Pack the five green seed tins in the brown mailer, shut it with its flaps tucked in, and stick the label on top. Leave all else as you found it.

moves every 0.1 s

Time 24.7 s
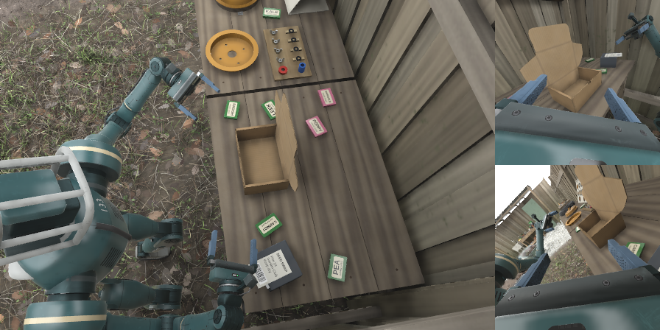C567 R493745298504519598590541488110e443792234 L468745406576513436437539433110e378786411

hold
R500497500 L500497500
R500491500e500491500 L500491500e500491500
R500483500e500482500 L500482500e500482500
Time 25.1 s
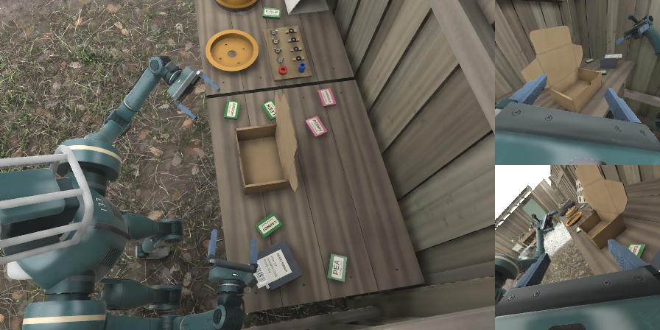C567 R493742298504519598590541488110e443790234 L468742406576513436437539433110e378785411

R500477500e501478500 L500477500e500478501
R500476500e502478500 L500477500e501478502
R500478500e501479500 L500478500e501479501
R500481500e499481500 L500481500e500481499
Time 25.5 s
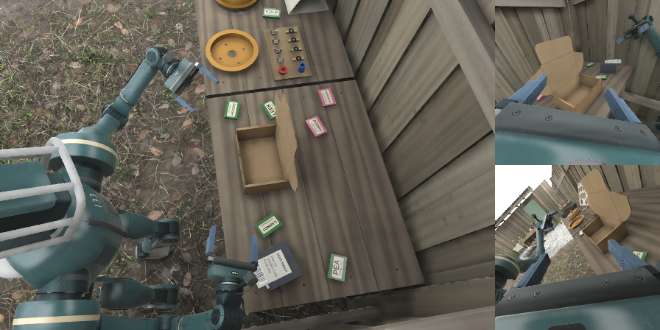C567 R493732298504519598590541488110e444781234 L467732406576513436437539433110e378775412

R500488500e496484500 L500487500e498484497
R500496500
hold
hold
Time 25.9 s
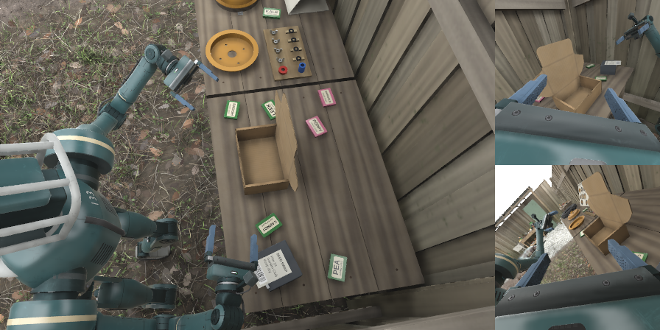C567 R493730298504519598590541488110e443777234 L468730406576513436437539433110e377771411

hold
R500499500
R497500507501498496500 L505498504503495498500
R488503529504492484500 L522492518513481493500
R479506548507487473500 L534486532523468488500
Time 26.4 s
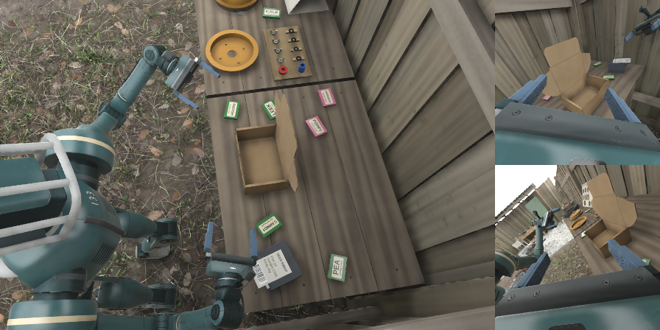C567 R491730303501516599595531494110e442778237 L472728409584514447448548430110e378771411

R474508551506486468500 L532482538528464486500
R472509546503486467500 L525479539530465484500
R470510539500485467500 L517474539532466483500
R470511532497484468500 L509471537534468484500
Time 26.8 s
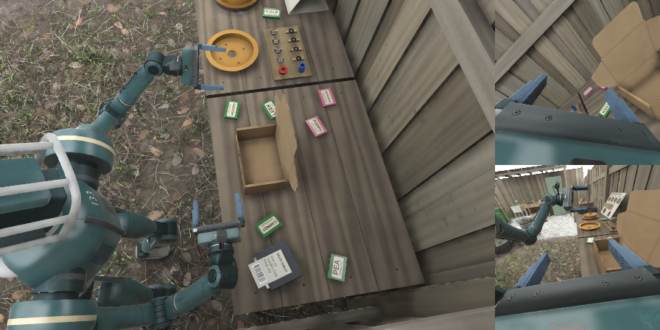C567 R478734324485514598597482517110e439780247 L483719426600503502499584446110e378771411

R469512525495483469500 L500468532535470484500
R468514520494483469500 L493465527536472484500
R468516514492482470500 L487463520537473486500
R469517508491481471500 L482462513538473487500
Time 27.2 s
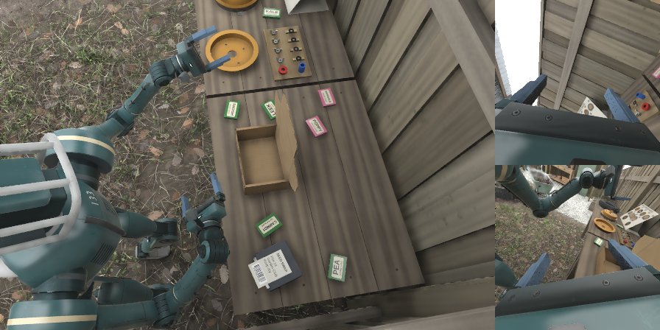C567 R464740333471534590570444544110e442777248 L481704438588469536532595505110e384777406

R471518503490479473500 L478461505539474487500
R472519500489478474500 L475461496540475487500
R472520496489477475500 L473464488540475488500
R474521492489475477500e518480493 L473467480540476489500
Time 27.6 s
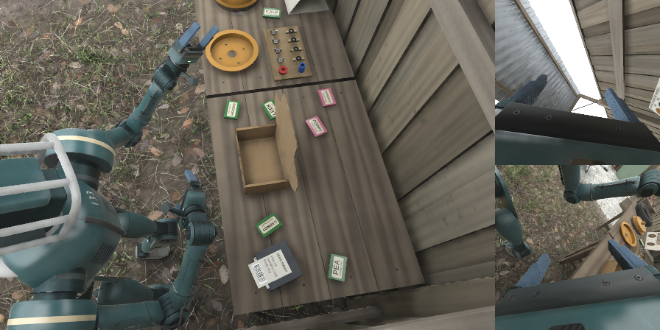C567 R451749333464560571525433570110e449771248 L470687437563431535532565569110e391782398

R477522489488474478500e523472487 L474471472540476489500
R479524486488473480500e523470488 L476477466540477489500
R481524484489472482500e521468490 L479484462541478489500
R484524483489471483500e520465493 L482490459542479488500
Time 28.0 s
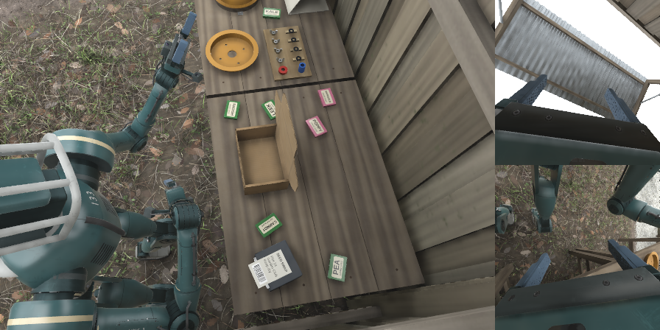C567 R441760328463583542473447580110e458758243 L459676423543410503506506600110e396784395

R487524481489470484500e518463496 L486497457542479488500
R490523479488470485500e516461499 L490505457541480488500
R494522478488470486500e512465503 L495514460542481487500
R498522477488469488500e509467505 L499522464543482487500
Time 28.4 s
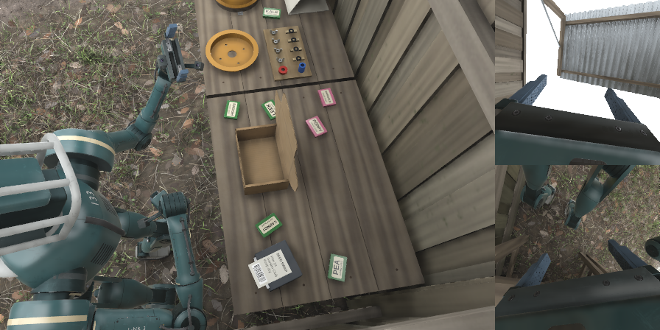C567 R437771318473596511428472564110e465741242 L455679404533416457471448580110e400782397

R501521475488468489500e508464506 L502529469543484487500
R504518474487468489500e506465509 L504534474544485486500
R508514473486469490500e504467509 L507540481544485486500
R512511471485469491500e502462510 L509543489544486487500
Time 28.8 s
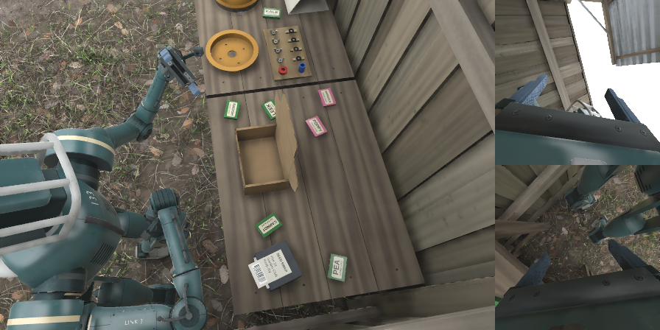C567 R439779307491598481403496525110e468726246 L458694393535452420444420523110e401776404

R515507469484469491500e500454510 L510546497544486487500
R518501467483470491500e497456511 L510547505545486488500
R521495464481472492500e494458510 L509546514545486490500
R522489462479472492500e491455510 L507544521545485492500
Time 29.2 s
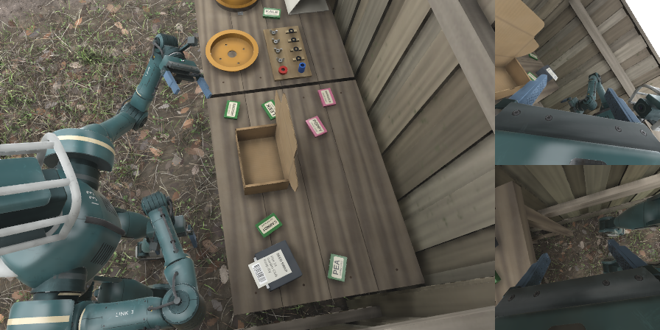C567 R447780292519589458403510478110e467707250 L462714395550504414433439458110e397769412

R523483459477473492500e487453510 L506542526544483495500
R524477456476475492500e484453507 L504537531543480498500e467488513
R524471452475476492500e480453504 L501531535542477501500e463488511
R520471457477480493500e480459503 L498523532535478502500e473493505
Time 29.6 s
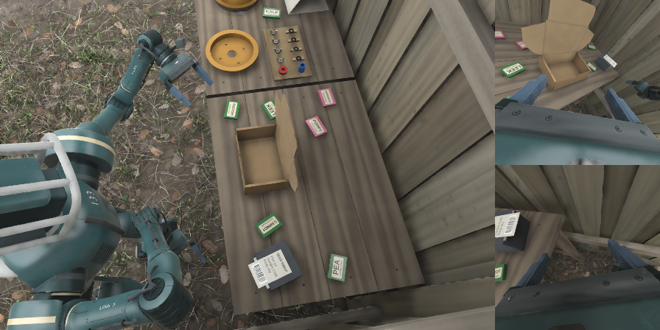C567 R458770272549566443421505439110e460686253 L464731409572550452452485413110e384764417

R511483476487489496500e488478502 L499511518519486501500
R503495494e496494501 L500503505
hold
hold
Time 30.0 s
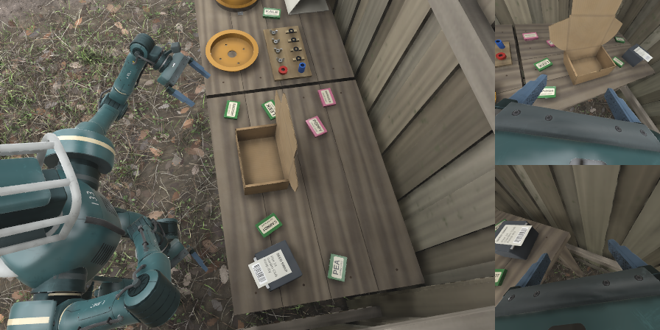C567 R461766266557557441428500431110e456680253 L464734413577557470464500407110e381764417

hold
hold
B500502501
B501505503
